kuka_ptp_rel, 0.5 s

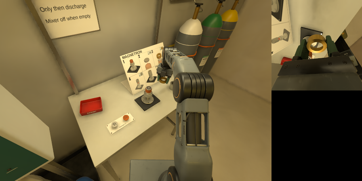R joints 2 39 65 0 77 -154, 618 -14 158, -1 1 -100, -46 -89 0, 50. Torso joints 486. Base. Head 1 44. Camera 22 167 637, 71 1 -70, 1 -100 0

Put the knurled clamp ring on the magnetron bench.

PTP_REL {A1 2.43, A2 8.61, A3 1.75, A4 -0.15, A5 -10.45, A6 3.25}
GRIP(41.4)
